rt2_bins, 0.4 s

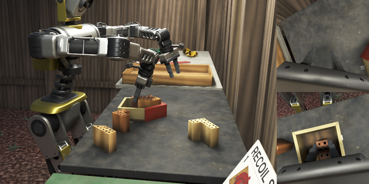R 306 101 77, -33 -7 -94, -21 98 0, 34. L 426 362 152, 31 11 -95, -35 -91 -22, 48. Base. Camera 821 -1196 505, -35 90 -27, 93 36 -1

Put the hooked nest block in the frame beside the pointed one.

0 128 128 127 128 129 128 47 128 128 128 128 128 128 143 128 128 128
